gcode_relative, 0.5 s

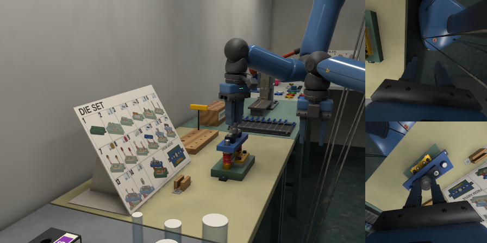R 413 15 167, 0 0 -100, 72 70 0, 27. L 183 88 132, 0 0 -100, -96 29 0, 44. Base. Camera 440 1158 450, 12 -96 -25, -99 -12 0

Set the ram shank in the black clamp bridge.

T1 G91 G1 X0.1 Y0.2 Z-0.2 A0.0 B0.1 C-60.3 S0.0
